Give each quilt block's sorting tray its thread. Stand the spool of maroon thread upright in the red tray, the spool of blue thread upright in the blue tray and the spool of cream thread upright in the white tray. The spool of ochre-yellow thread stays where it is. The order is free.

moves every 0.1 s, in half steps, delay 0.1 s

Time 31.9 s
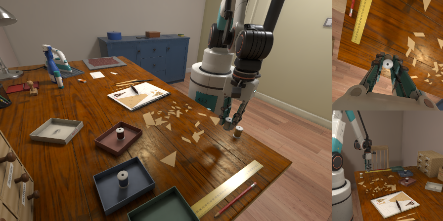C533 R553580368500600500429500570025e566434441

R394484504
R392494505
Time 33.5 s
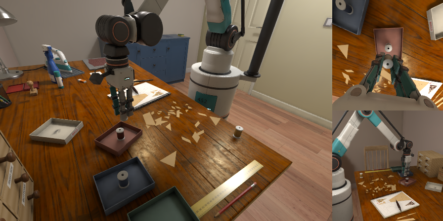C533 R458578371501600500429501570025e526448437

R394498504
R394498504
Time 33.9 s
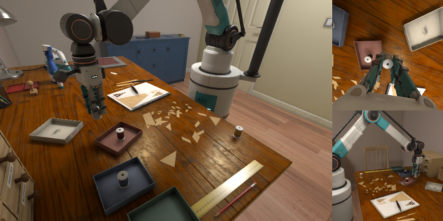C533 R434578372501600500429501570025e514457436

R396504504
R396508504
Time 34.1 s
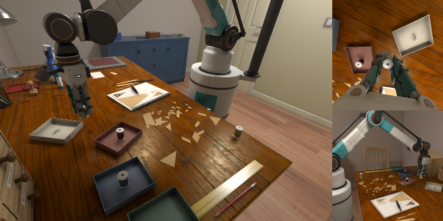C533 R422578372501600500429501570025e508463435

R398514505
R411526502
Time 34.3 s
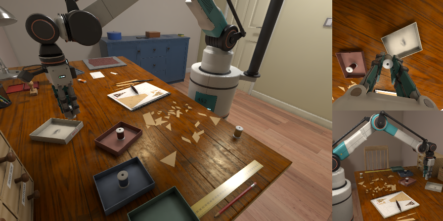C533 R410580373501600500429501570025e502470435

R429536501
R456536501
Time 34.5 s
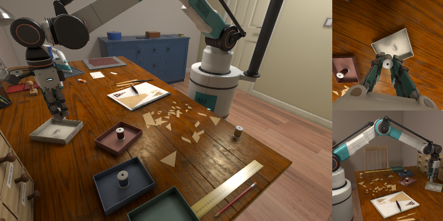C533 R402584373501600500429501570025e496478434

R483530501
R498516499
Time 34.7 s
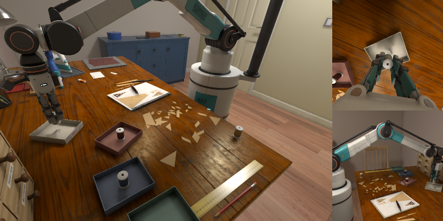C533 R399588373500600500429500570025e494482433

hold
hold
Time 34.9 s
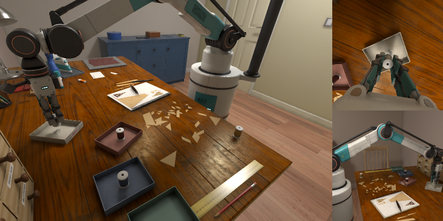C533 R399589373500600500429500570025e494482433

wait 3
R506496500
hold
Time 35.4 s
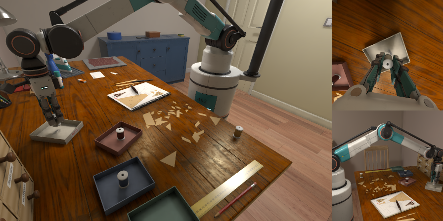C533 R399589373500600500429500570025e494482433

hold
hold
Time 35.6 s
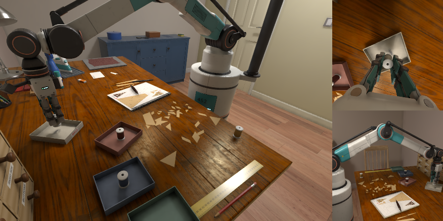C533 R400589373500600500429500570025e494482433

R502506501
R502516501
